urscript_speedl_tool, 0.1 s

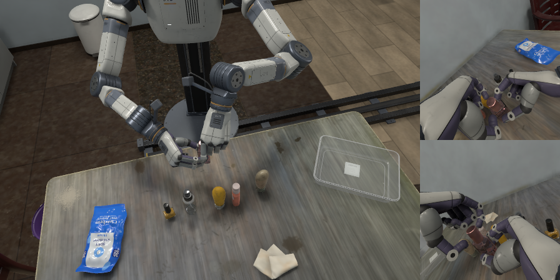R -65 744 502, 91 42 5, 6 0 -100, 15, tips 15 29 124, 23 59 125, 9 59 125, -10 43 56, -22 42 51. L -52 707 501, -18 98 3, 17 0 98, 20, tips 17 -22 107, 17 -71 108, 6 -43 70, -10 -41 62, -22 -39 55. Base. Camera 888, -5 80 60, 100 6 0

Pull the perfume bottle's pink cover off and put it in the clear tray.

speedl(in_tool([0.000, 0.000, 0.000, 0.00, 0.00, 0.00]), a=5) # right
rq_move(253) # right
set_thumb([0.000, 0.000, 0.000]) # right
set_index([0.000, 0.000, 0.000]) # right
set_middle([0.000, 0.000, 0.000]) # right
set_ring([0.000, 0.000, 0.000]) # right
set_little([0.000, 0.000, 0.000]) # right
speedl(in_tool([0.014, -0.002, 0.040, 0.01, 0.20, -0.10]), a=5) # left
rq_move(204) # left
set_thumb([0.000, 0.000, 0.000]) # left
set_index([0.000, 0.000, 0.000]) # left
set_middle([0.000, 0.000, 0.000]) # left
set_ring([0.000, 0.000, 0.000]) # left
set_little([0.000, 0.000, 0.000]) # left
set_base([0.000, 0.000, 0.00])
